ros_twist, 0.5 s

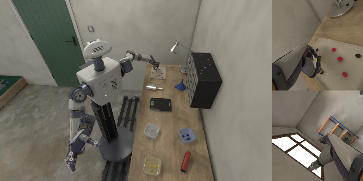R 523 -417 616, 99 -4 16, -6 -98 17, 96, tips 15 -12 123, 21 106 124, 4 106 125, -13 107 122, -28 104 102. L -74 858 58, 0 0 -100, 5 -100 0, 6, tips 17 -31 107, 18 -61 108, 7 -44 68, -10 -41 60, -22 -40 55. Base. Camera 857 -452 1188, -52 51 -68, 73 68 -5

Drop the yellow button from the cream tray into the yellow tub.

right_twist: {linear: {x: 0.000, y: 0.000, z: 0.000}, angular: {x: 0.00, y: 0.00, z: 0.00}}
right_gripper: {position: 0.096}
right_thumb: {thumb_x: 0.000, thumb_y: 0.000, thumb_z: 0.000}
right_index: {index_x: 0.000, index_y: 0.000, index_z: 0.000}
right_middle: {middle_x: 0.000, middle_y: 0.000, middle_z: 0.000}
right_ring: {ring_x: 0.000, ring_y: 0.000, ring_z: 0.000}
right_little: {little_x: 0.000, little_y: 0.000, little_z: 0.000}
left_twist: {linear: {x: 0.037, y: -0.056, z: 0.062}, angular: {x: 0.35, y: 0.04, z: 0.05}}
left_gripper: {position: 0.003}
left_thumb: {thumb_x: 0.000, thumb_y: -0.002, thumb_z: -0.001}
left_index: {index_x: 0.002, index_y: 0.003, index_z: -0.002}
left_middle: {middle_x: 0.000, middle_y: 0.000, middle_z: 0.000}
left_ring: {ring_x: 0.000, ring_y: 0.000, ring_z: 0.000}
left_little: {little_x: 0.000, little_y: 0.000, little_z: 0.000}
cmd_vel: {linear: {x: 0.000, y: 0.000}, angular: {z: 0.000}}
